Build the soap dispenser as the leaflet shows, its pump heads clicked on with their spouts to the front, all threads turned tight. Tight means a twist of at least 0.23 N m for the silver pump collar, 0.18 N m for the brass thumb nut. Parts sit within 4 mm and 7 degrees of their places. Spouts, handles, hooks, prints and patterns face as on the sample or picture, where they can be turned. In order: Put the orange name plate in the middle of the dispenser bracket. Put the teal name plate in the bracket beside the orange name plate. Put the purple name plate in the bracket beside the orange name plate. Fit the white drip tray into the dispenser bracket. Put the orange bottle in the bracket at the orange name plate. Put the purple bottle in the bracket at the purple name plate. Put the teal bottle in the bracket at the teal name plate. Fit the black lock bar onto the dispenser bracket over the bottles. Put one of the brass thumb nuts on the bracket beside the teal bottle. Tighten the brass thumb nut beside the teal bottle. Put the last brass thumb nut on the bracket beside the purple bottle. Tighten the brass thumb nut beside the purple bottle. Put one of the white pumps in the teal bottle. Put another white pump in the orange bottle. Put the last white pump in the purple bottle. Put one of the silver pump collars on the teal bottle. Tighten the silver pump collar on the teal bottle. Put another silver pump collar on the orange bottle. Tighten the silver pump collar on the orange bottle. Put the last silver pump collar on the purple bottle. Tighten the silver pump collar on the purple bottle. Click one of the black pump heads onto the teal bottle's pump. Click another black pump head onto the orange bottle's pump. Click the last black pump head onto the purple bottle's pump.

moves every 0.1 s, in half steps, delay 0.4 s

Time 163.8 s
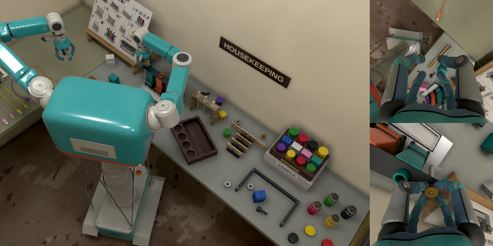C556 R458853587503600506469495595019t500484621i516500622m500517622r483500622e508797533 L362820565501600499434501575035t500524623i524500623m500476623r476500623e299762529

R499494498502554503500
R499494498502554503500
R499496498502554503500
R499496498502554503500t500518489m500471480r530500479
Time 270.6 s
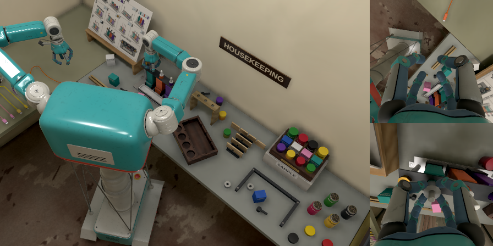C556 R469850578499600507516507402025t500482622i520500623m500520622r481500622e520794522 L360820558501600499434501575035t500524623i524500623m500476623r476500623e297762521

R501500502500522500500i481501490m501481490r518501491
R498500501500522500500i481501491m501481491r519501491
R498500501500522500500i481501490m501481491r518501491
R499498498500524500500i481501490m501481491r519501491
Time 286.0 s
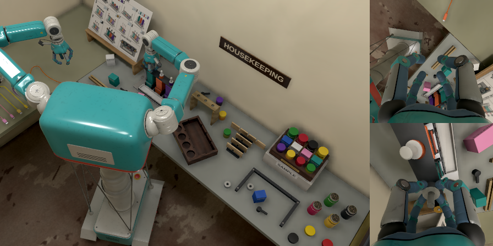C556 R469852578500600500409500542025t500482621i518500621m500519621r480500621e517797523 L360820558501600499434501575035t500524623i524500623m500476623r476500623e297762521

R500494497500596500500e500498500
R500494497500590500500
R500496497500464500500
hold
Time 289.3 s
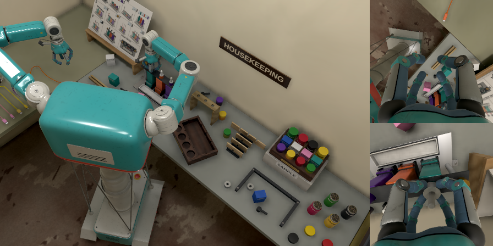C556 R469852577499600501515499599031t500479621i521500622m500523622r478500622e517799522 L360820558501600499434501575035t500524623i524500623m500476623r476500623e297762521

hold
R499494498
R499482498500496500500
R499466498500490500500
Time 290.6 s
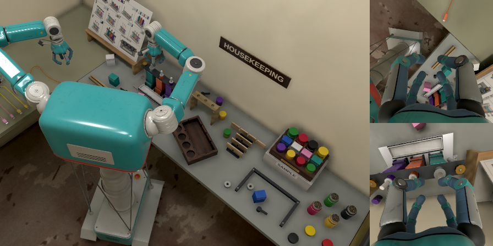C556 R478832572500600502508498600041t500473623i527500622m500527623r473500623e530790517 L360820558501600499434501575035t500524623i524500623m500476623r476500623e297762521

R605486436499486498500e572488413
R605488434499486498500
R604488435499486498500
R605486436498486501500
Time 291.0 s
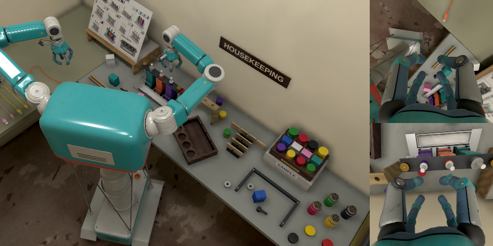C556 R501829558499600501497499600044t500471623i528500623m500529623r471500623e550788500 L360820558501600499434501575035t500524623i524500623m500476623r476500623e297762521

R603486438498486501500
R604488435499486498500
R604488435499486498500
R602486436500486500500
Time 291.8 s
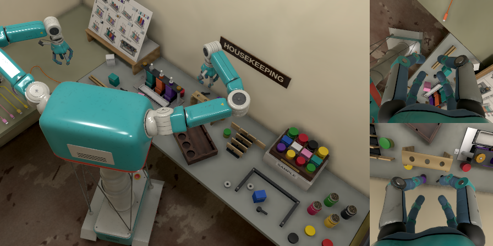C556 R548824529500600500476500597044t500471623i528500623m500529623r471500623e567778457 L360820558501600499434501575035t500524623i524500623m500476623r476500623e297762521

R602488439500484500500
R592488443500488500500
R580490450499490498500
R558492464499492498500
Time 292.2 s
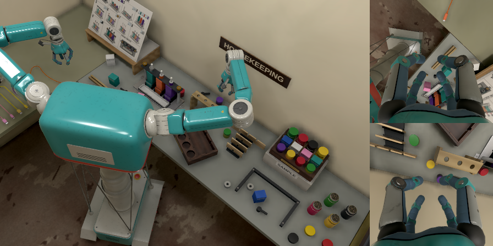C556 R575821513499600500464500593044t500471623i528500623m500529623r471500623e566770441 L360820558501600499434501575035t500524623i524500623m500476623r476500623e297762521

R536494478502494499500
R519496488
hold
hold
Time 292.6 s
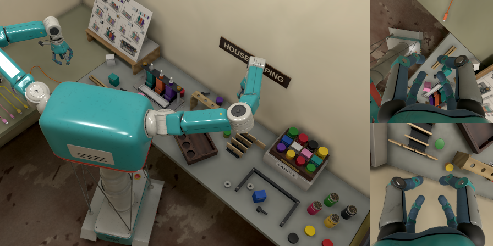C556 R592820503500600500457500590044t500471623i528500623m500529623r471500623e564767436 L360820558501600499434501575035t500524623i524500623m500476623r476500623e297762521

hold
hold
R499498498
R497500500
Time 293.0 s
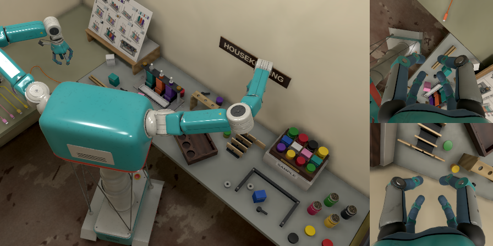C556 R595819501500600500455500589044t500471623i528500623m500529623r471500623e563766435 L360820558501600499434501575035t500524623i524500623m500476623r476500623e297762521

hold
R500498500
hold
hold
B500500499
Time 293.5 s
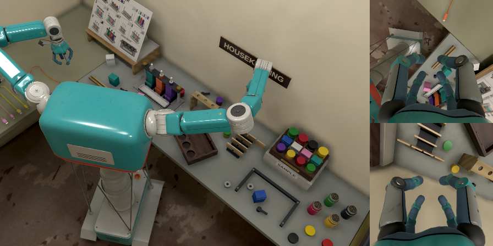C556 R595820501500600500455500590044t500471623i528500623m500529623r471500623e563766435 L360820558501600499434501575035t500524623i524500623m500476623r476500623e297762521

B501500493
B501500480
R500498497 B502500464
R499496493500500500500 L502496496 B503499452
R500498497 L503498500 B504497443
B505497434
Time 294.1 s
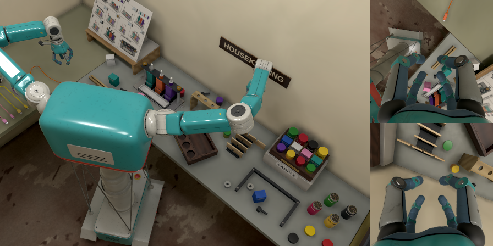C556 R596820498500600500457500590044t500471623i528500623m500529623r471500623e563766432 L362821560501600499436501576035t500524623i524500623m500476623r476500623e299762525

R501498499 L501498501 B505495430
B505493431
B505491434
B505489440
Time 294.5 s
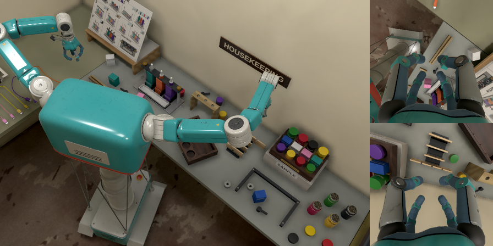C556 R600819469500600500473500596044t500471623i528500623m500529623r471500623e557766410 L381820570500600499449501586035t500524623i524500623m500476623r476500623e312762546

B504488450
B502486461
R499498502 L498498499 B500484470
R500498500 B499483478
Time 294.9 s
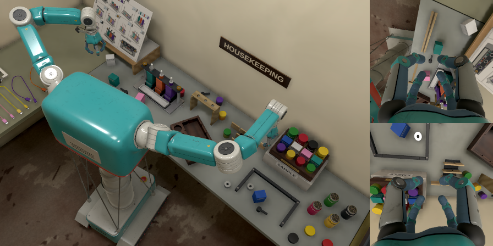C556 R599819432500600500495500600044t500471623i528500623m500529623r471500623e543766385 L408820579500600499470501595035t500524623i524500623m500476623r476500623e335762572

R500498500
L496496498
hold
L498498499
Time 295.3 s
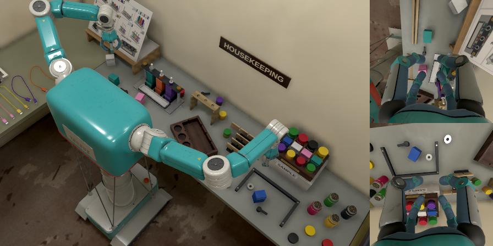C556 R596820418500600500504500600044t500471623i528500623m500529623r471500623e537766376 L419821582500600499479501598035t500524623i524500623m500476623r476500623e346762581

hold
hold
hold
hold
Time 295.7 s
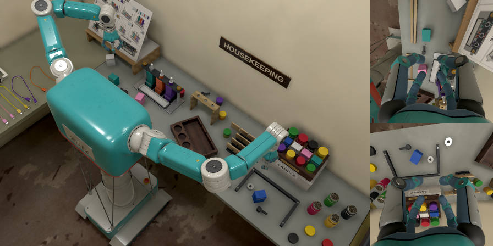C556 R596819417500600500505500600044t500471623i528500623m500529623r471500623e536766375 L419820582500600499479501598035t500524623i524500623m500476623r476500623e346762581

hold
hold
R498514499499502502500t500503500i498500500m500497500r503500500 B500500500
R499536497499504502500t500507498i491500497m500490497r510500497
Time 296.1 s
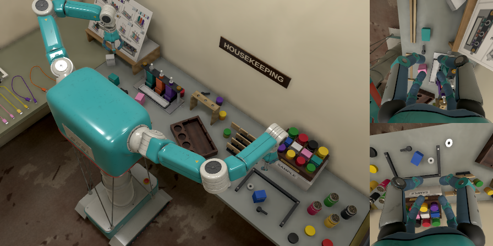C556 R595819416500600500505500600044t500471623i528500623m500529623r471500623e535766375 L420820582500600499480501598035t500524623i524500623m500476623r476500623e347762581

R501564498498506504500t500503500i498500500m500498500r502500500
R500584500498508506500t500508497i489500496m500489496r511500496
R500604500498510506500t500498501i502500501m500503501r497500501
R501616498497512507500
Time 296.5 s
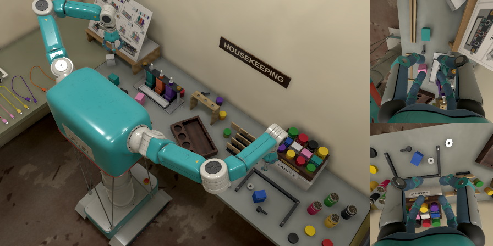C556 R595824416500600499507501600039t500474623i526500622m500526623r474500623e536767375 L420820582500600499480501598035t500524623i524500623m500476623r476500623e347762581

R501620498497512507500
R503614499498510506500
R501602498498506504500i502500501m500501501
R500586500499504502500i501500501
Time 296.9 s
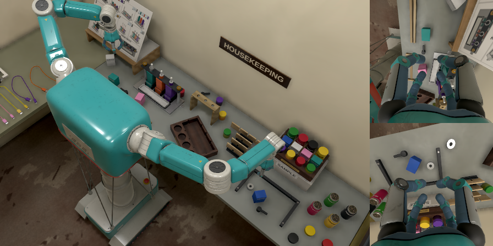C556 R595843416495600498513503599031t500477622i522500621m500522621r479500621e540774377 L420820582500600499480501598035t500524623i524500623m500476623r476500623e347762581

R500560500
R500540500
R498518499
R498504499
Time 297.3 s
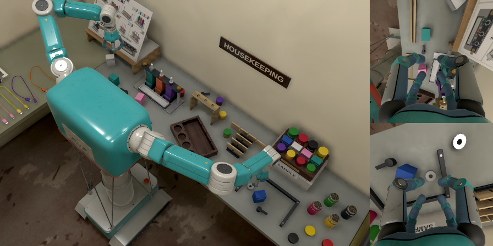C556 R595867415491600496519505598039t500474623i526500623m500526623r474500623e545786381 L420820582500600499480501598035t500524623i524500623m500476623r476500623e347762581

hold
hold
R500514500
R500530500498498499500
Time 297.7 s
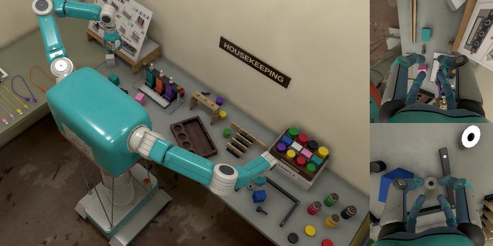C556 R595875415491600496520505598039t500474623i526500623m500526623r474500623e546789382 L420820582500600499480501598035t500524623i524500623m500476623r476500623e347762581

R500536500
R500532500500500500500
R498518499
hold
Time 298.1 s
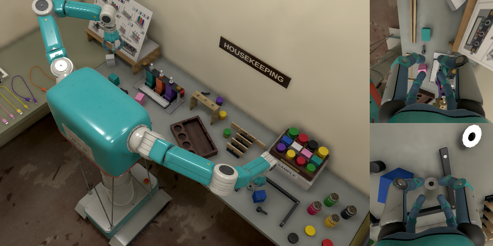C556 R595879415491599496519506598039t500474623i526500623m500526623r474500623e547791382 L420820582500600499480501598035t500524623i524500623m500476623r476500623e347762581

R499498497
Rt500504500i496500500m500495500r503500500
R501498498t500505500i495500500r504500500
R500498500i495500500m500494500
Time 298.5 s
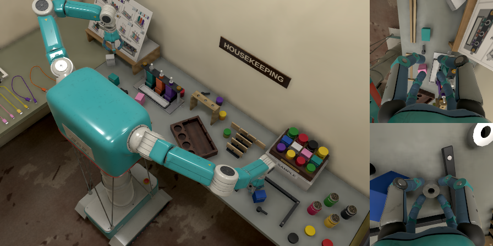C556 R595884415491599496519506598039t500474623i526500623m500526623r474500623e547794383 L420820582500600499480501598035t500524623i524500623m500476623r476500623e347762581

Rt500505500i495500500m500494500r504500500
R500498500t500501500i494500500m500499500r504500501
Rt500499500i499500500
Rt500504498i494500497m500493497r504500498
Rt500510496i487500493m500485493r512500494
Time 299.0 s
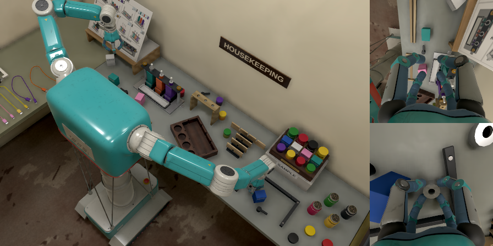C556 R595884415491599496519506598030t500478623i522500623m500522624r478500623e547794383 L420820582500600499480501598035t500524623i524500623m500476623r476500623e347762581

Rt500515493i479500489m500478489r518500490
Rr519500490
hold
Rr518500491
hold
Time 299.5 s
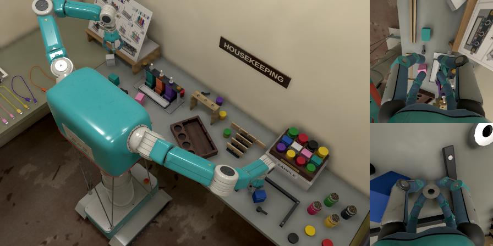C556 R596884415491599496519506598026t500480623i520500623m500519623r480500623e547794383 L420820582500600499480501598035t500524623i524500623m500476623r476500623e347762581

hold
R498484499
R496466498
R494444499
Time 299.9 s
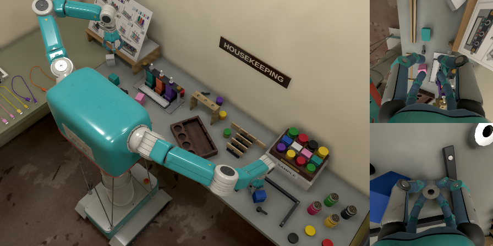C556 R596884415491599496519506598026t500480623i519500622m500519623r480500622e547794383 L420820582500600499480501598035t500524623i524500623m500476623r476500623e347762581

R487428505
R476412520500496500500
R463404536502486501500
R448414556504462500500
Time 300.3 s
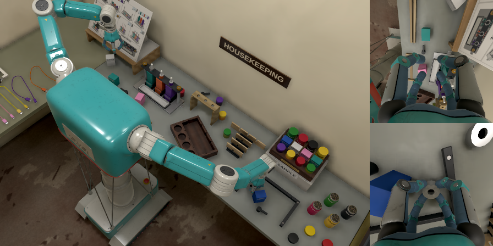C556 R595879415491599496519506598026t500480623i519500622m500519623r480500622e546790382 L420820582500600499480501598035t500524623i524500623m500476623r476500623e347762581

R438432573506440501500
R430454585506434501500
R429468593507434499500
R428474595507436499500e520512528
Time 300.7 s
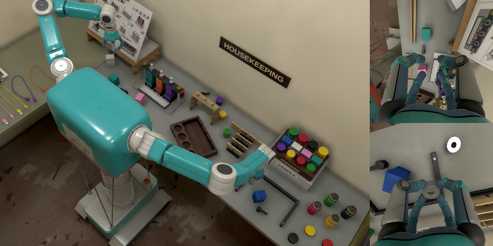C556 R589860422491600496511505599026t500480623i519500622m500519623r480500622e543779378 L420820582500600499480501598035t500524623i524500623m500476623r476500623e347762581

R426476594505438498500
R426476594505438498500
R428478595504440500500
R428476595504438500500
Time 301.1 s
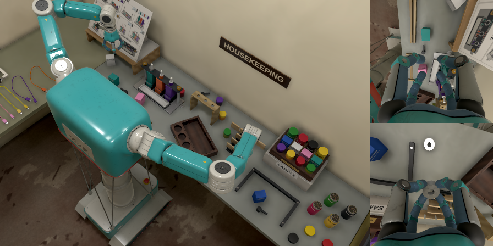C556 R572851444494600497456500590026t500480623i519500622m500519623r480500622e545779382 L420820582500600499480501598035t500524623i524500623m500476623r476500623e347762581

R428474595505438498500m500481491
R428474595503438497500
R427476597503438497500i482499492e523524608
R427476597503438497500
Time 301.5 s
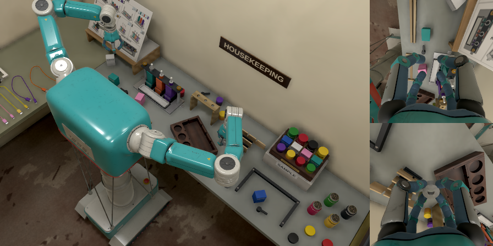C556 R556846466496600498420498560026t500480623i519500622m500519623r480500622e552787395 L420820582500600499480501598035t500524623i524500623m500476623r476500623e347762581

R428476595503440499500
R429476593503440499500i482499491r519499490
R428476595503438497500
R427476597502438496500
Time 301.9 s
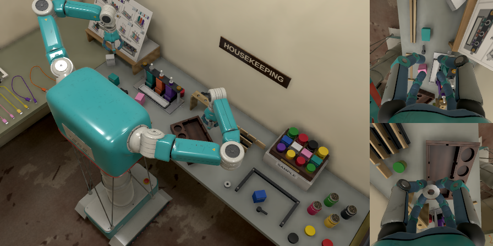C556 R540841488499600500401499515026t500480623i519500623m500519623r480500622e557793418 L420821582500600499480501598035t500524623i524500623m500476623r476500623e347762581

R426476594502440496500t500512495i484499493m500484492r516499492
R426474594502438496500t500510496i487499494m500486494r513499494
R428476595502438496500i487499494r513499494
R428476595502440496500i487499494r513499494
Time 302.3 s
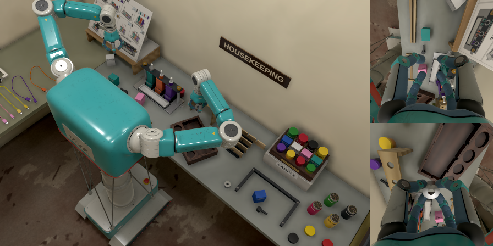C556 R526837507500600501403500474026t500480623i519500623m500519623r480500622e554794445 L420820582500600499480501598035t500524623i524500623m500476623r476500623e347762581

R426474596502438496500i486499494r514499494
R426474594500438496500t500512494i484499492m500483492r516499492e421468588
R426474594500438496500t500513494i482499491m500481491r518499491e409468585
R426478594500438496500t500514493i481499490r519499490e401472577
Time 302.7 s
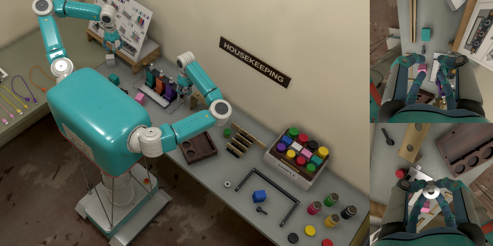C556 R510832529502600502426503433026t500480623i520500623m500519623r480500622e542791469 L420820582500600499480501598035t500524623i524500623m500476623r476500623e347762581

R429486593502438496500i482499491r519499490
R444514574502452496500i482499491r519499490
R460538552501466498500
R479544528501482498500t500513494i482499491r519499490
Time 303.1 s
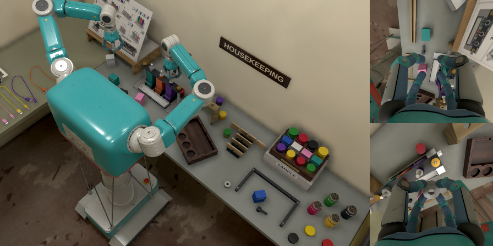C556 R494827550505600502465504406026t500480623i519500623m500519623r480500622e522784488 L420820582500600499480501598035t500524623i524500623m500476623r476500623e347762581

R493536510i482499491r519499490
R500520500i482499491r519499490
Ri482499491r519499490
Ri482499491r519499490
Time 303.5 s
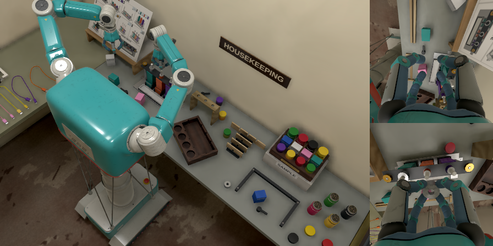C556 R483832565506600504498504400026t500480623i519500623m500519623r480500622e506786496 L420821582500600499480501598035t500524623i524500623m500476623r476500623e347762581

R498496499i482499491r519499490
Ri482499491r519499490
R498498499i482499491r519499490
R499504497i482499491r519499490
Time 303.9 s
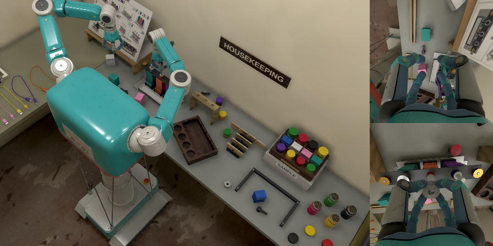C556 R483836566507600504498504400026t500480623i519500623m500519623r480500622e506788496 L420820582500600499480501598035t500524623i524500623m500476623r476500623e347762581

R499510497i482499491r519499490
R501514498i482499491r519499490
R498512499i482499491r519499490
R498506499i482499491r519499490
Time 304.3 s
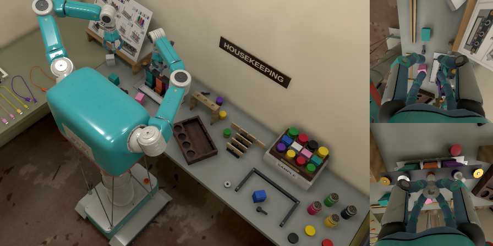C556 R482836566506600504498504400026t500480623i519500623m500519623r480500622e506788496 L420820582500600499480501598035t500524623i524500623m500476623r476500623e347762581

Ri482499491r519499490
Ri482499491r519499490
Ri482499491r519499490
Ri482499491r519499490
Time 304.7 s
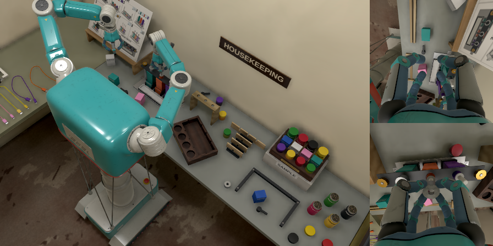C556 R482839566506600504498504400026t500480623i519500623m500519623r480500622e506790496 L420821582500600499480501598035t500524623i524500623m500476623r476500623e347762581

Ri482499491r519499490
R499500497i482498491r519499490
R499504497499500497500i482498491r519499490
R500508500i482498491r519499490
